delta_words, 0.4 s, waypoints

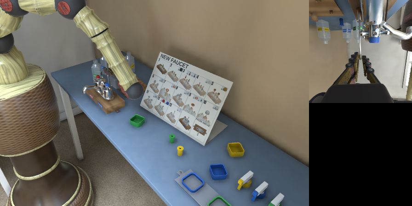R -239 623 1155, -54 8 84, -84 1 -55, 11. Base. Camera 809, 0 59 81, 100 0 0

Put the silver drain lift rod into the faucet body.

R left 1 down 11 close 11
